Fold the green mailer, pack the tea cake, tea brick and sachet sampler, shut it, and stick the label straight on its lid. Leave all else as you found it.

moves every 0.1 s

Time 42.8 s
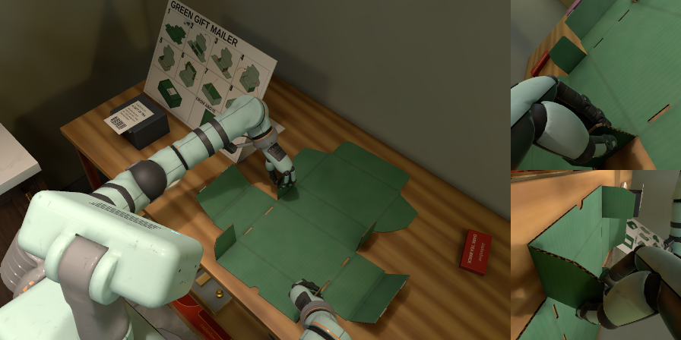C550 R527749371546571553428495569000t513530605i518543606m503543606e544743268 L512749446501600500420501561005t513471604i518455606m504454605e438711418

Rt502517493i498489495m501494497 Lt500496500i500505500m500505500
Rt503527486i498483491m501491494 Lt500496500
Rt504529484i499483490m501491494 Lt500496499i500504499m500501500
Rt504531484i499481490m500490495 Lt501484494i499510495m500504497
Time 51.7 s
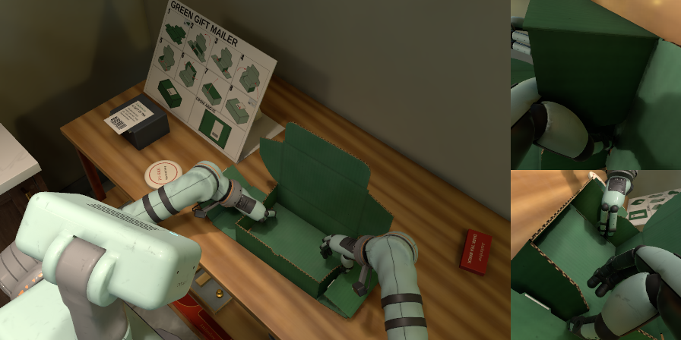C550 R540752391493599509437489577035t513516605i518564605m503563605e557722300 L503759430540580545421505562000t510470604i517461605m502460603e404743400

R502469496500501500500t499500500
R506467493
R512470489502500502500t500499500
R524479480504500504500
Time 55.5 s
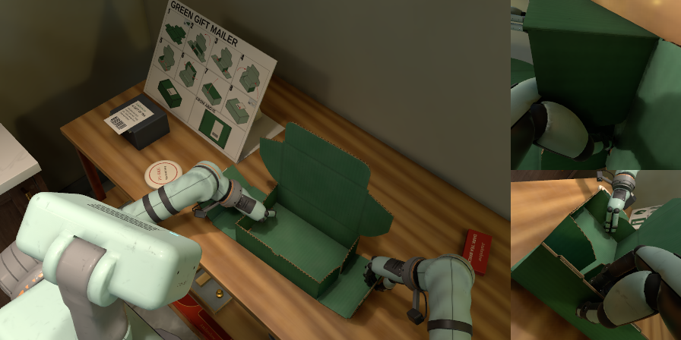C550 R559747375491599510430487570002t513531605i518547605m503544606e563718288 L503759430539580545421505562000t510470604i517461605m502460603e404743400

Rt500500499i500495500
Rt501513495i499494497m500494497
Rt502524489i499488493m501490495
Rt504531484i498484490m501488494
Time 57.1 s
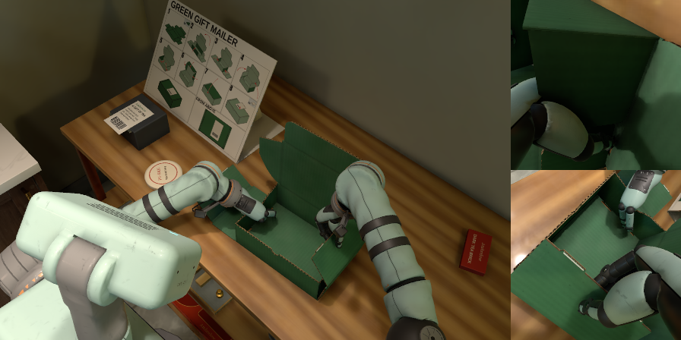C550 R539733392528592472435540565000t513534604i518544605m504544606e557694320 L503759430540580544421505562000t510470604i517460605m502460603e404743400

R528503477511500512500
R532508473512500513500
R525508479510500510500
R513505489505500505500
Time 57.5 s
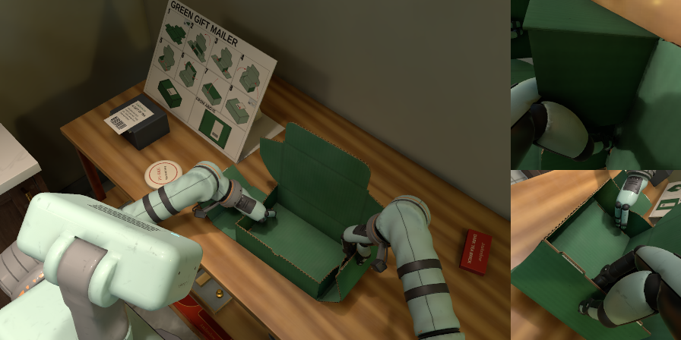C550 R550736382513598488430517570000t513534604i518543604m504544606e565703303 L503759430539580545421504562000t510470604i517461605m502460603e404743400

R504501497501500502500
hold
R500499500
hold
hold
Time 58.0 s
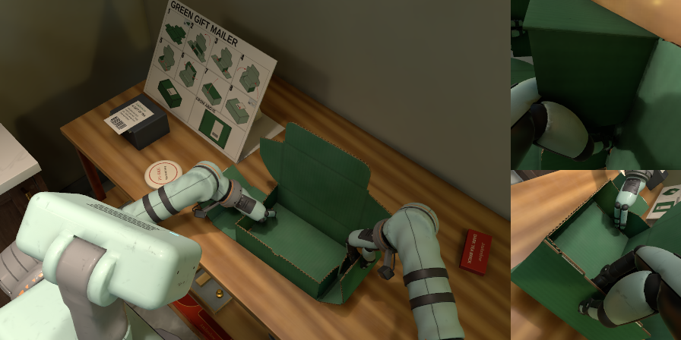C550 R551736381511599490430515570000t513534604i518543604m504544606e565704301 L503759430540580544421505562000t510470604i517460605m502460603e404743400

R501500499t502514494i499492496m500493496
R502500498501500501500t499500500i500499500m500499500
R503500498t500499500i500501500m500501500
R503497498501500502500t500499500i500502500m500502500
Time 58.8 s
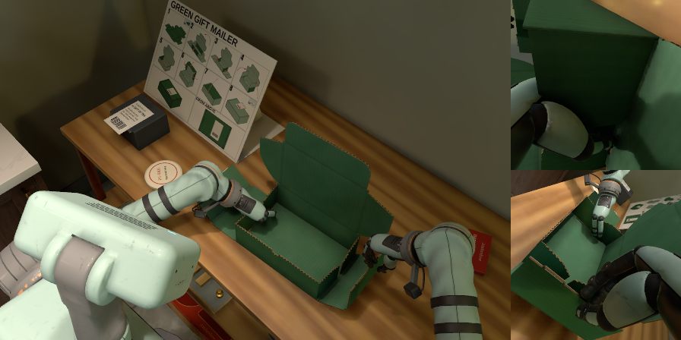C550 R559730374495600506435492575011t513528604i519551605m504551606e567707290 L503759430540580544421505562000t510470604i517460605m502460603e404743400

R530517473513521519500t500486500i499515500m500515499
R516523484510529521500t500490500m499510500
R505526491507533523500
R500527494506535524500
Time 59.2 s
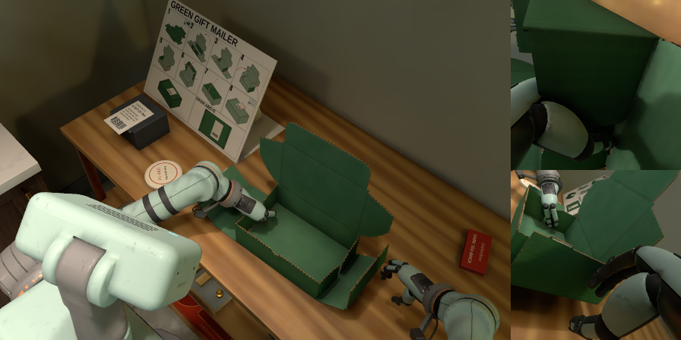C550 R564740368472591529480465591035t513516604i518563605m503563605e563721270 L503759430540580544421505562000t510470604i517460605m502460603e404743400

R498527496505536524500e473535467
R497526498503536524500e472532473
R494525501499536525500e474527482
R491523504497534524500e473528492
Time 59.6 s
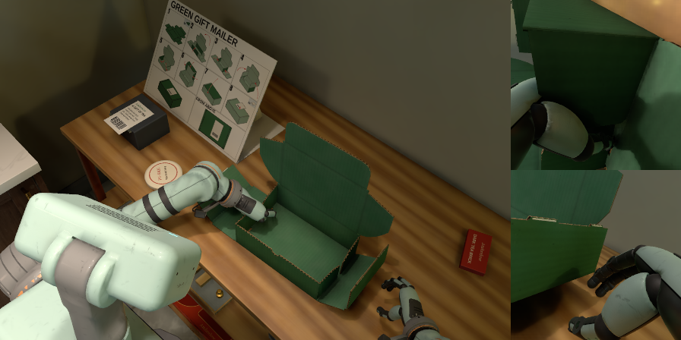C550 R563751368462578549542467584036t513515604i518563605m503563605e551734258 L503759430539580545421504562000t510470604i517460605m502460603e404743400

R491518506497528520500e472527501
R493513505497521516500
R495507503498511509500
hold
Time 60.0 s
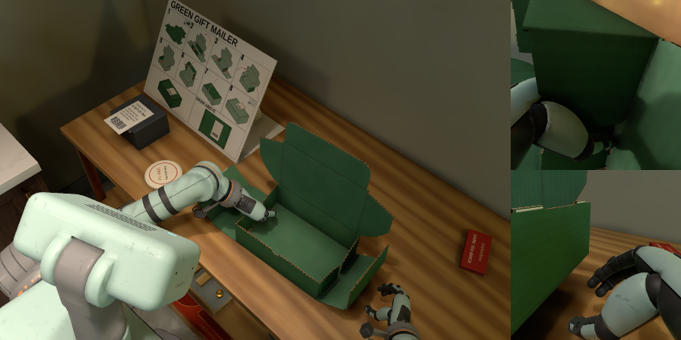C550 R560755370461572557567480571036t513515604i518563605m503563605e542743259 L503759430540580544421505562000t510470604i517460605m502460603e404743400

R500500501500501500500
R500499500
hold
R498500502
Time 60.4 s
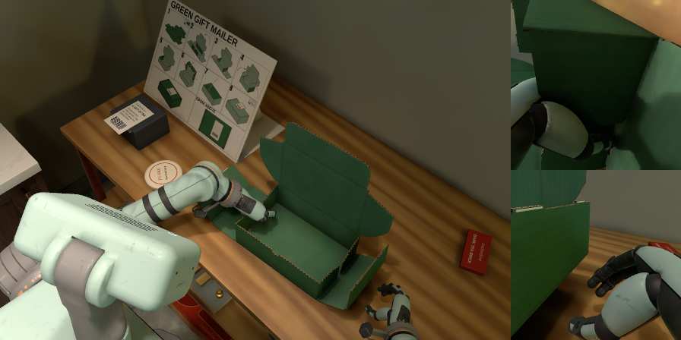C550 R560755370461572558568480571036t513515604i518563605m503563605e541744259 L503759430539580545421505562000t510470604i517460605m502460603e404743400

R489505509499499500500
R481508516499496499500
R484498514499485494500
R491486508500473488500e535473509
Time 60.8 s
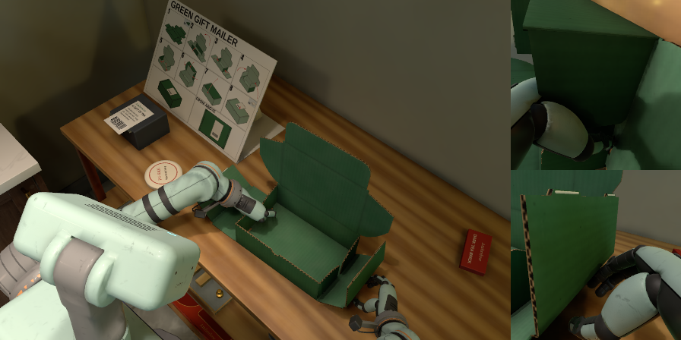C550 R554756376457576550554477581036t513515604i518564605m503563605e543743264 L503759430540580544421505562000t510470604i517460605m502460603e405743400

R493481507504469485500e533472512
R491479510508468484500i500500501e523479518
R488477513510469483500e513486524
R486476514512470483500
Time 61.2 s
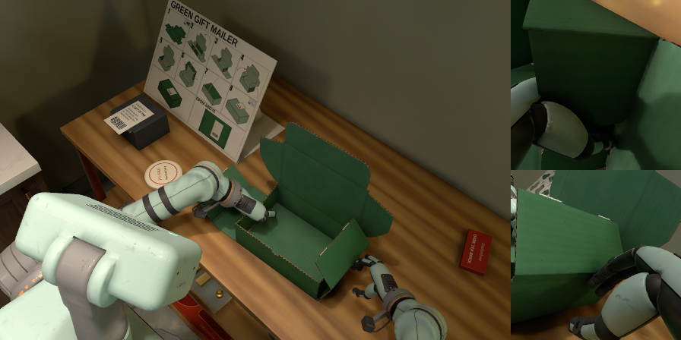C550 R550748380457582538504459591035t513515604i517563606m503563605e554734271 L503759430539580545421504562000t510470604i517460605m502460603e404743400

R484479515513470484500
R484483517511470484500
R482491519503473480500i501502500
R479502520495478477500i501508501
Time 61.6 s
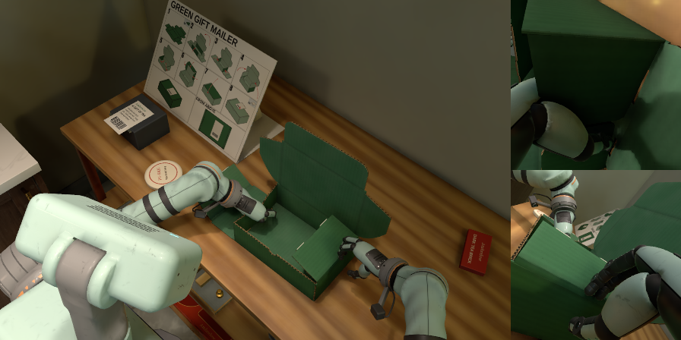C550 R543742387467589530455457578029t513515604i517556604m503557603e557729286 L503759430539580545421504562000t510470604i517461604m502460603e404743400

R481513519490485476500i501514502m500506502
R488522513487492477500i500505500m500508503
R496519506489497483500i499500500m500504501
R500515501492500490500i500498500
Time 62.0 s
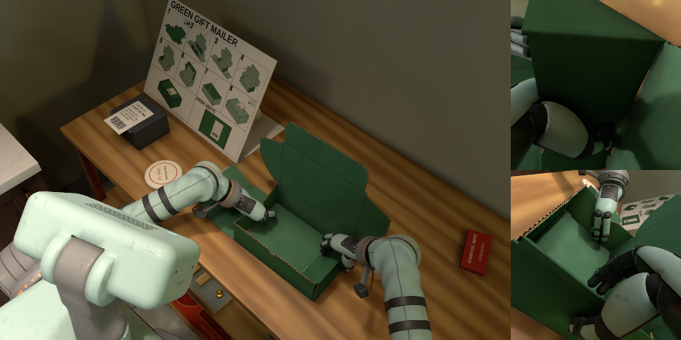C550 R540751391491599511438486577038t513515604i518565605m503566605e558721298 L503759430540580544421505562000t510470604i517460605m502460603e404743400

R501508500
R500502500499500499500m501499501
Rm501498500
hold
R500500499t500502500
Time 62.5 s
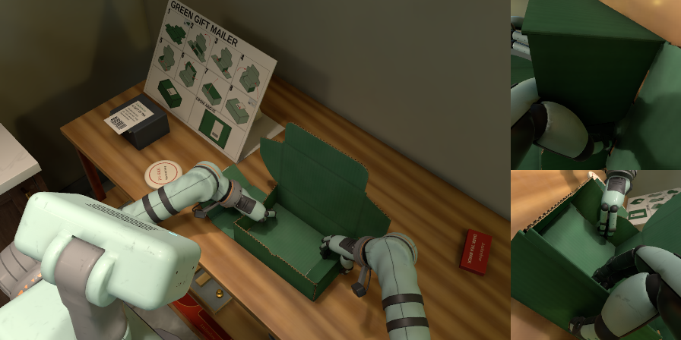C550 R540752391493599509437489577037t513515604i518564605m504566606e558721299 L503759430540580544421505562000t510470604i517460605m502460603e404743400

R501503499499500499500t500505500m499499499
R502507499
R502508499498500499500t500504500
R502508498t500504500
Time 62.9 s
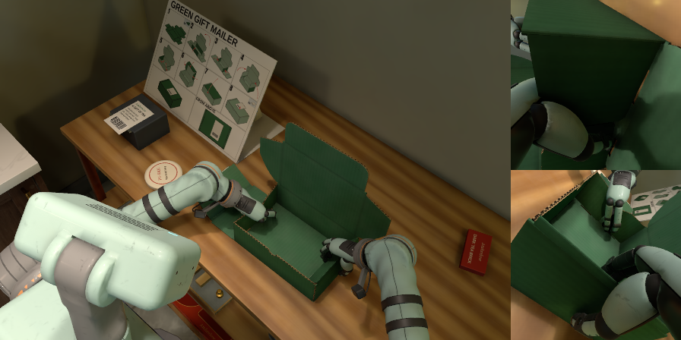C550 R541755391494600507437491577032t513520604i518564605m503566605e558721299 L503759430540580544421505562000t510470604i517460605m502460603e404743400

R502506498499500499500m500500501
R502505498t500503500
R502504498t500503500i500499500m501500500
R502503498t500503500i500499500m500499500
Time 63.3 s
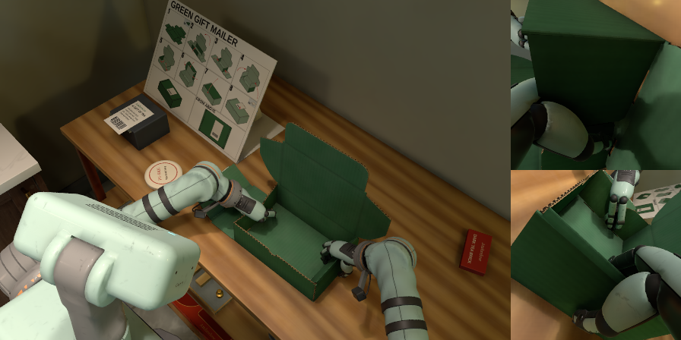C550 R541756390495600507437491577031t513524604i518566605m503568606e558722299 L503759430540580544421505562000t510470604i517460605m502460603e404743400

R503503498t500503500i500499500
R503503498500500500500t500503500i500499500m500499500
R503502498i500499500m500499500
R503502498t500503500i499499500m500499500
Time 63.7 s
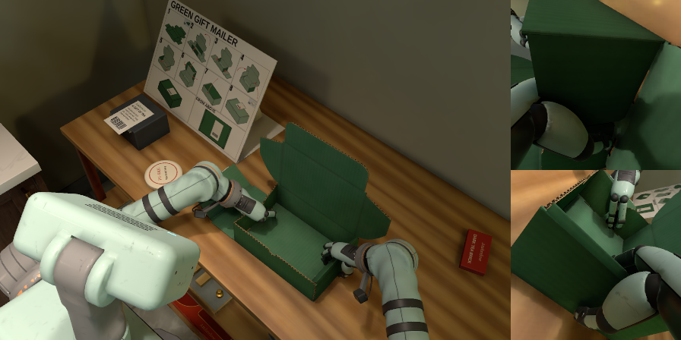C550 R542757389494600507437491577030t513527604i518568606m503570606e558722298 L503759430540580544421505562000t510469604i517460605m502460603e404743400

R502502499500500500500i499499500m500499500
Rt500503500i499500500m500499500
Rt499503500m500499500
Rm500499500
Rt500503500i500500499m500499500
Rt500501500m500499500
Rt501509496i500493499m500495499
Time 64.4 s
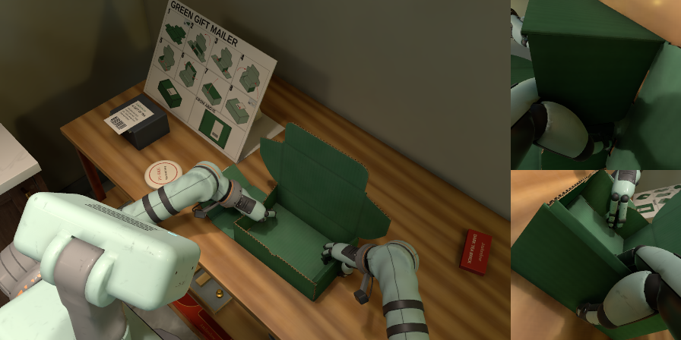C550 R542757389494600507437491577028t513531605i518570605m503572605e558722298 L503759430540580544421505562000t510470604i517460605m502460603e404743400

Rt502519491i500484498m500491498
Rt503526486i499478497m500487498
Ri499481497
Rt503521490i499485498
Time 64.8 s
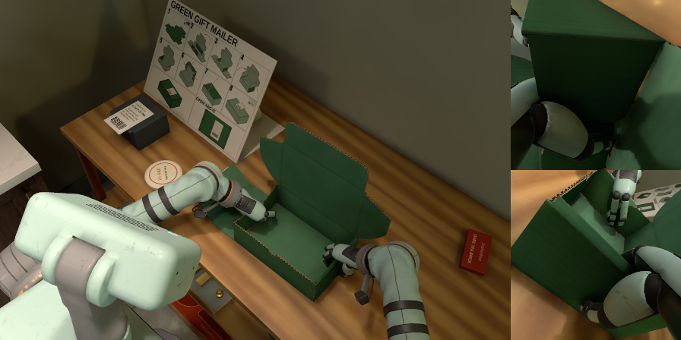C550 R542758389494600507437491577016t513535602i517563605m503566605e558722298 L503759430540580544421505562000t510470604i517460605m502460603e404743400

Rt503521489i500486497
R499498501t503522488i500485496
Rt503524488i500484496m500492498
hold
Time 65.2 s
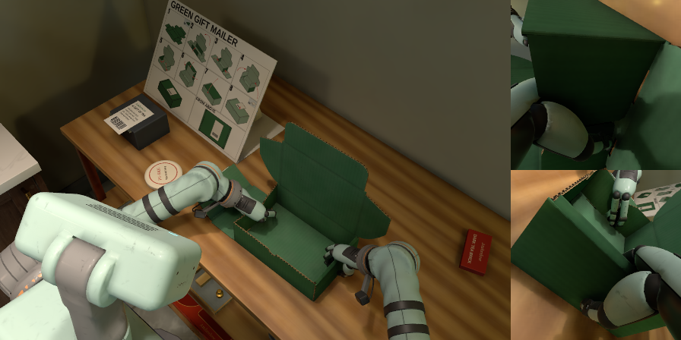C550 R542758389495600507437491577014t513536602i518562605m503565605e558722298 L503759430540580545421505562000t510470604i517460605m502460603e404743400

hold
hold
R500503500503500503500t503519490i499487497m500494498
R501508499506500505500t502515493i499490498m500495499
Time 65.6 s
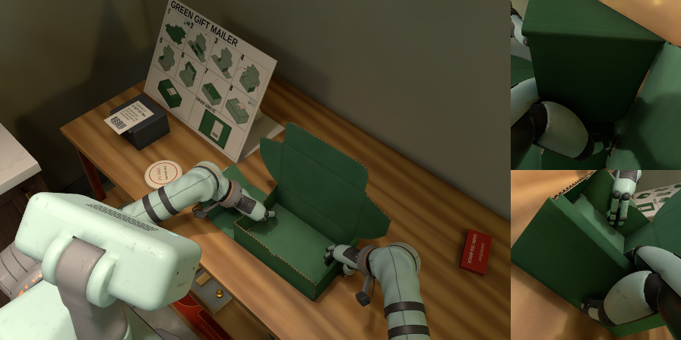C550 R543758389493599509437489577013t513538602i518562605m503564605e557723297 L503759430540580545421505562000t510470604i517460605m502460603e404743400

R500510499t501511495i500493498m500497499
R499512501t500506498i500494499
R499515501500500500500t501506498i500496499m500499500
R499517501t501505498i500497500
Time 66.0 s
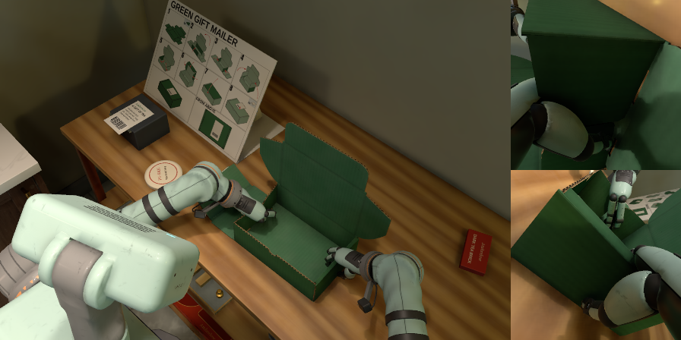C550 R543759389490599513438483577011t512538602i517560604m503563604e556725295 L503759430540580545421505562000t510470604i517460605m502460603e405743400

R500517500t501505498i500499500m500501500
R500517500
Rt501505499i500501500
hold
Rt502504499
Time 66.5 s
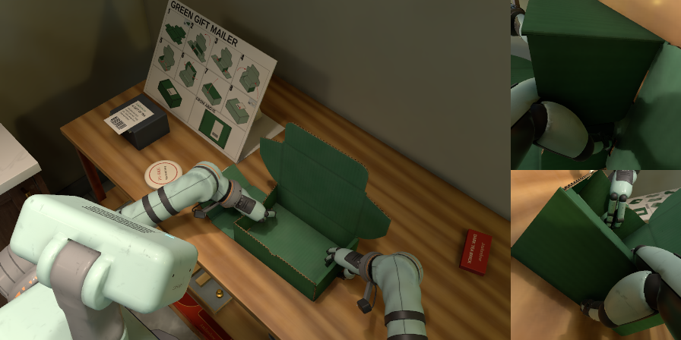C550 R543760389490599513438483577013t512536603i517560604m503564604e556726296 L503759430540580545421505562000t510469604i517460605m502460604e405743400

Rm500501501
R500516500500500500500
Rt501504499i500501501
Ri500501500
R500517500499500501500t501504499
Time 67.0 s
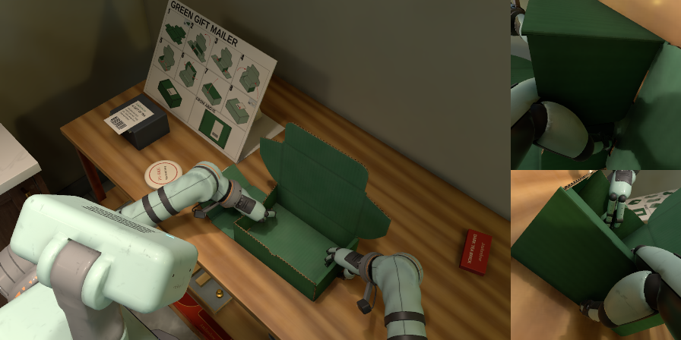C550 R543760389490598514438483577015t512535603i517561605m503565605e556726295 L503759430540580545421505562000t510469604i517460605m502460604e405743400

hold
R501517499
hold
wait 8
R500513499498500499500t502511495i500496499m500498499
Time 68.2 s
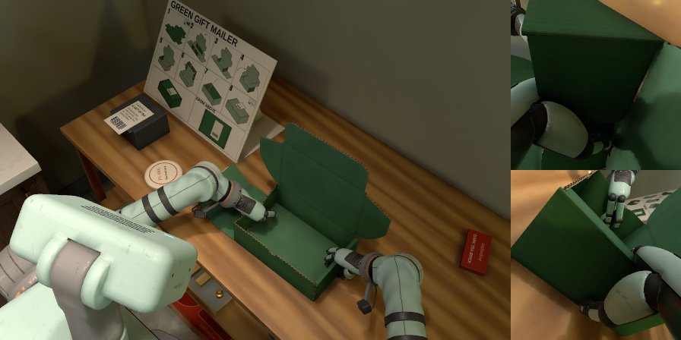C550 R542760389489598514438482577016t512535603i518561605m503565605e556726295 L503759430540580545421505562000t510469604i517460605m502459604e405743400

R498509498497501498500t504521490i500489498m501494498
R497506498497501497500t505524487i500486497m501492498
R496502498497501497500t505525487i500487497m500493499
R495498498497501497500i499487496m500494499
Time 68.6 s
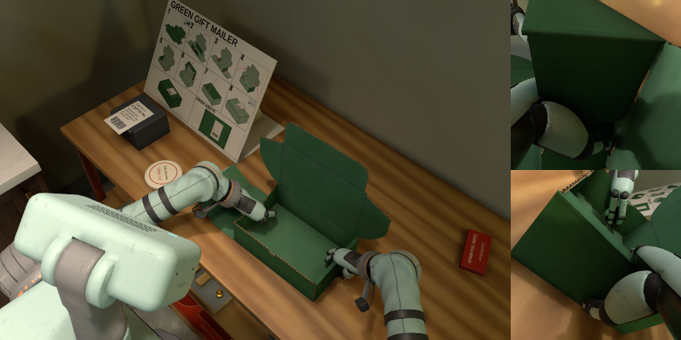C550 R543760388492599510439487579007t511539602i518556604m504560604e557725295 L503759430540580544421505562000t510469604i517460605m502460604e404743400

R494495498497501497500t505525487i499488496m500495499
Rt505525486i499489496m500495498
R497497501i500488496m500495499
Rt505526486i500487496
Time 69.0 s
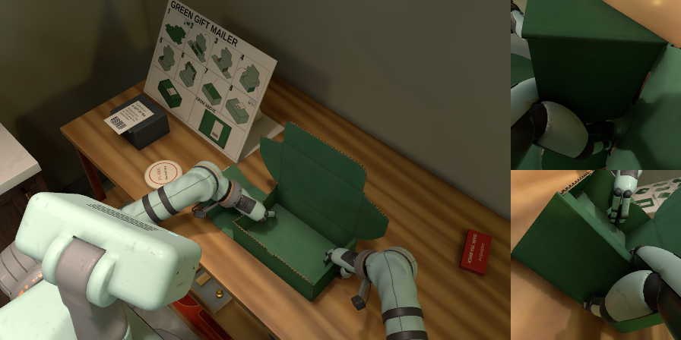C550 R542759387495600507440491580004t511540603i517555604m504558604e558723295 L503759430540580545421505562000t510470604i517460605m502460604e404743400

hold
hold
hold
R497503501503499503500t505523487i499489496
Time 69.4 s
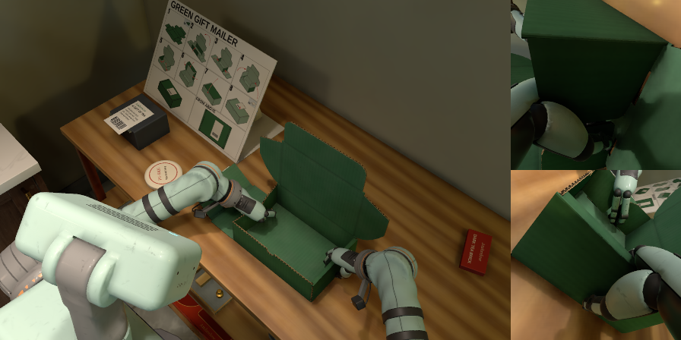C550 R542759387495600507440491580004t511540603i518555604m504558604e558723295 L503759430540580545421505562000t510470604i517460605m502460604e404743400

R497508501506499505500t504519490i499492498m500497499
R497509501t504516492i499495498m500499499
R498512501t504514494i500497500m500501500
R498513501t503513495i500498500
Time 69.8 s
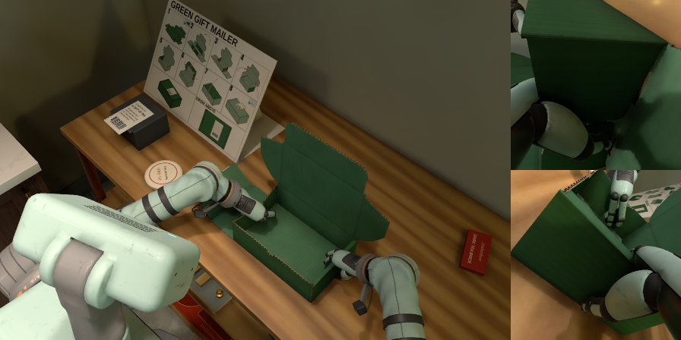C550 R541760387491599513440485579005t511538604i517554604m504558604e557726294 L503759430540580545421504562000t510469604i517460605m502459604e404743400

R498514501t503511496i500499500
R498515501
Rt503510496i500500499
Rm500501500
R498514500500500500500t503510496
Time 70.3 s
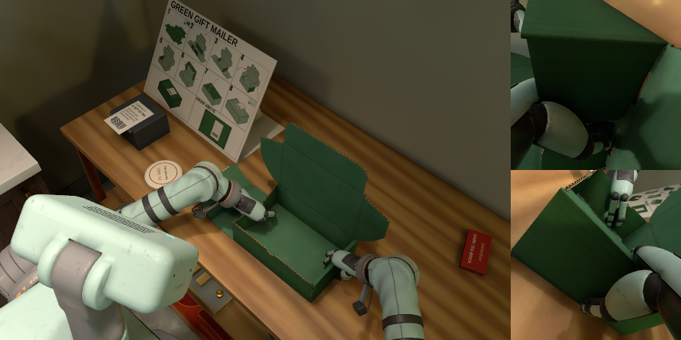C550 R541760388491599513440484579007t511537604i518555604m504559604e556726294 L503759430540580545421504562000t510469604i517460605m502459604e405743400

hold
Rt503510497i500500501
R498513501499500499500t503512495i500499500m500499500 Lt504477490i499514493m502505497
R496511501493500495500t504521490i499492498m500496499 L503506498t501492498i500505498m501502499
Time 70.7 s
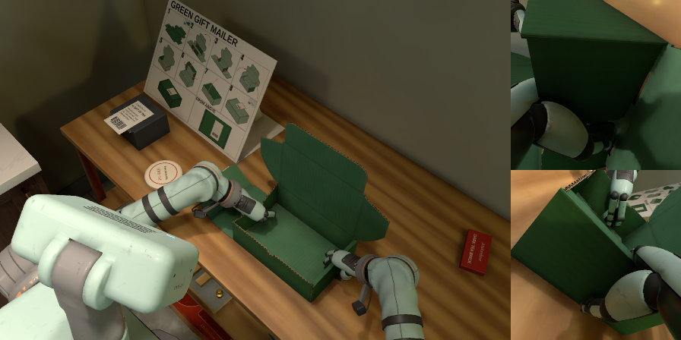C550 R541760387492599512441486579007t511537604i518555604m504559604e556726294 L503759430539580545421504562000t510470604i517461605m503459604e405743400

R494509502486500490500t506529484i499487495m500493498 L505505496t500501500i500499500m500499500e505505495
R492507503483501487500 L506504495m499498500
R491506503484501487500t506527485i500487496 L505499496t501500499i500496500m499497500
R492505502488501491500 L501480497t501499499i500495501m499497500
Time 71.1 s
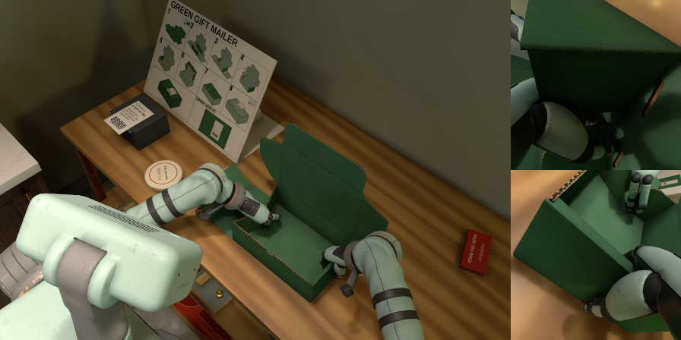C550 R540760388508599490442513580004t509539603i517554603m503557603e558719302 L505759428539581544421504562004t510474605i517459604m502458603e406744399

R494504501493500494500 L498460497t501502499i500491501m499492501
R496504499 L495452497499499499500t502508499i500486500m500487501
R497504498498500499500 L492457499495497499500t502514500i500481500m501486501e500484516
L484473508485489497500i501484500m501486501e493492507
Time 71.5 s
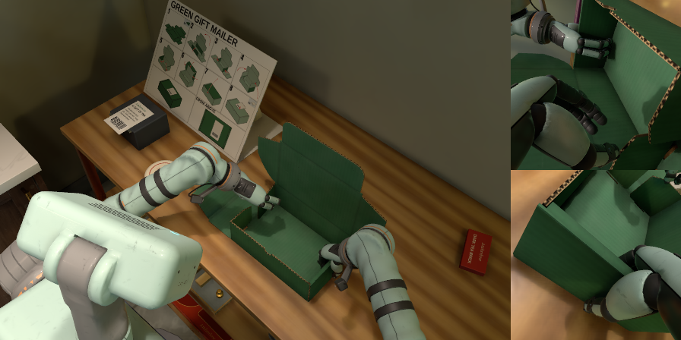C550 R540760388511598486443518580004t509539603i517554604m503557603e558716305 L502740428538583541419509558027t512483604i517443605m502444604e406737407

L475490518475481495500t501506501m502490501e483500498
L469501523469477493500t501500500
L466506525467475493500
L465507525467474493500
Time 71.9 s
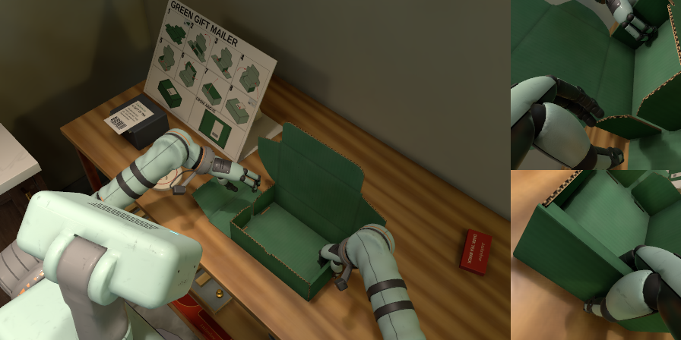C550 R540760388511598486443518580004t509539603i517554604m503557603e558716305 L489741438537592511407535515036t513485604i518436605m503437605e396738405

L465507525467474493500
L465508525466475493500e481504488
L466509525467474493500e484504488
L468509523468473494500e484503489
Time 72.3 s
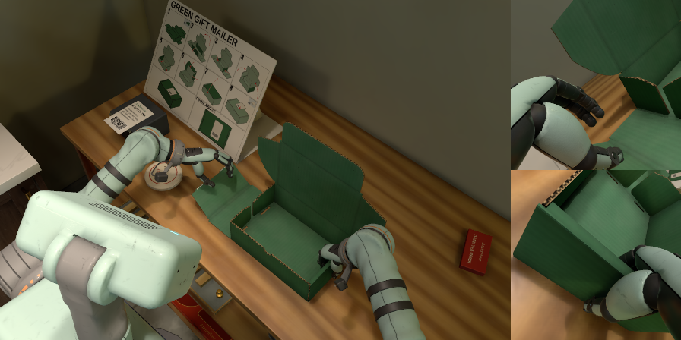C550 R540760388511598486443518580004t509539603i517554604m503557603e558716305 L474744448547586480417537459036t513485604i518436605m504436605e386739400

L470509521470471495500e485503489
L475511520473469496500
L481510517477471497500
L490506509487482499500
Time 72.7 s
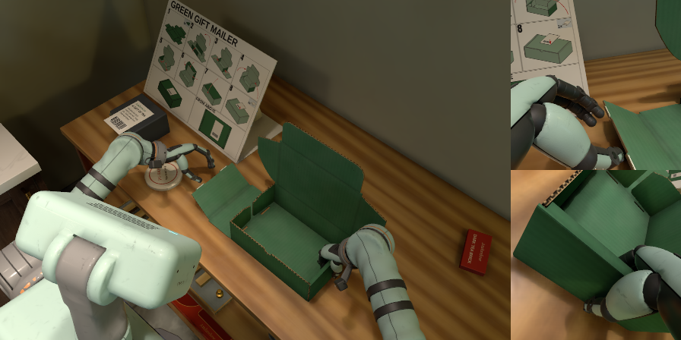C550 R540760388511598486443518580004t509539603i517554604m503557603e558716305 L464748456562573472445516418036t513485604i518436605m504436605e380740395

L497502502
L500500500500499500500
hold
L501501498
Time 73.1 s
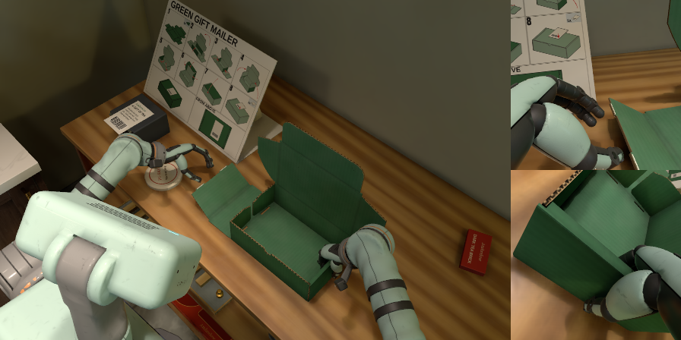C550 R540760388511598486443518580004t509539603i517554604m503557603e558716305 L464749457563573473447515417036t513485604i518436605m504436605e379741395

L506511492
L511522486
L516523482
L520518481500500501500
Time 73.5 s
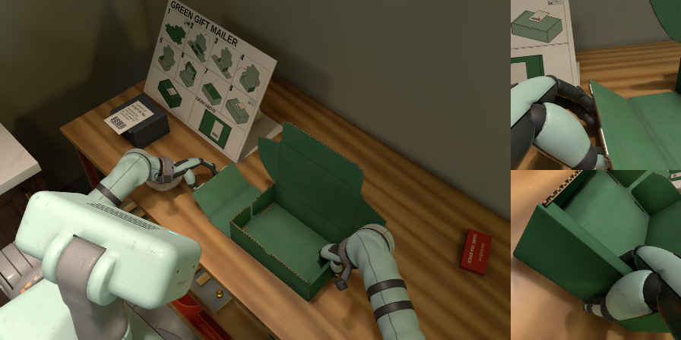C550 R540760388511598486443518580004t509539603i517554604m503557603e558716305 L470758451563573473447515417036t513485604i518436605m504436605e382745390

L521511480501501505500e514510493
L520504482502503507500e512505500
L512498489501510501500e505497508
L504494495501517494500
